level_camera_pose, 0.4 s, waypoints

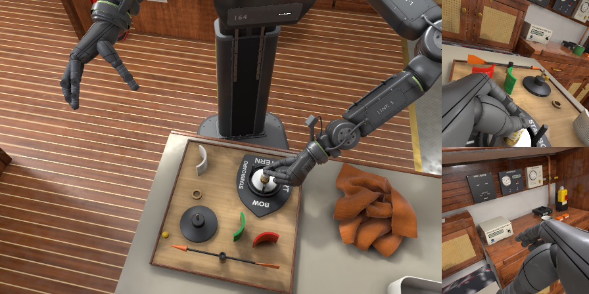R -198 430 377, 30 63 -72, -89 -10 -45, 81, tips 13 -10 103, 18 89 104, 3 90 105, -11 90 102, -24 88 86. L 108 762 403, -82 53 21, 23 -3 97, 0, tips 15 -32 105, 15 -39 104, 6 -38 53, -9 -37 47, -18 -35 43. Base. Camera 842, -1 85 53, 100 1 0
R451607344530563428411490455081t500500500i500500500m500500500r500500500l500500500 L527690351418553521523497597000t500500500i500500500m500500500r500500500l500500500 B500500500

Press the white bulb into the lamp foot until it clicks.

R451608344 L527689351418554520522497597000t500475488i503518490m500500501
